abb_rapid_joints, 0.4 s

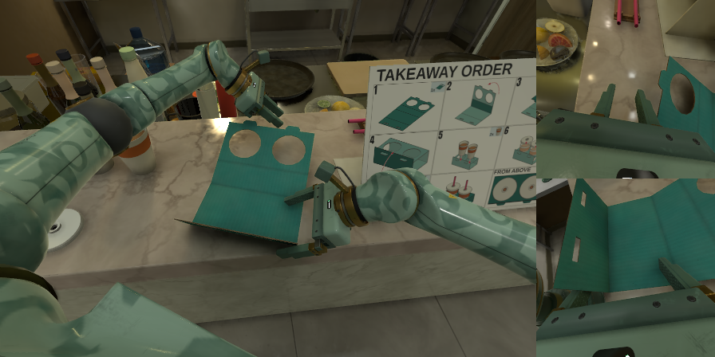R joints 68 21 -87 99 -99 52 -54, 361 100 16, -19 74 -64, 97 25 1, 110. L joints 70 35 -59 52 -97 80 -90, 635 235 55, 26 -67 -70, -94 -35 -2, 36. Torso joints 431. Base. Head 24 49. Camera 107 31 457, 60 27 -76, 40 -91 0
T_ROB_R: MoveAbsJ [68.2,21.4,-87.4,99.1,-98.5,51.7,-53.8], vmax, fine, tool0;
T_ROB_R: g_MoveTo 110.0;
T_ROB_L: MoveAbsJ [69.7,35.5,-59.0,51.6,-97.1,80.3,-90.1], vmax, fine, tool0;
T_ROB_L: g_MoveTo 36.1;
Set_torso [430.8];
Set_base [0.0,0.0,0.0];
Set_head [23.9,49.1];

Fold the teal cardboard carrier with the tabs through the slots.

T_ROB_R: MoveAbsJ [68.0,20.4,-88.0,96.7,-97.0,53.8,-54.5], vmax, fine, tool0;
T_ROB_L: MoveAbsJ [69.2,34.5,-59.0,49.3,-96.8,80.0,-91.5], vmax, fine, tool0;
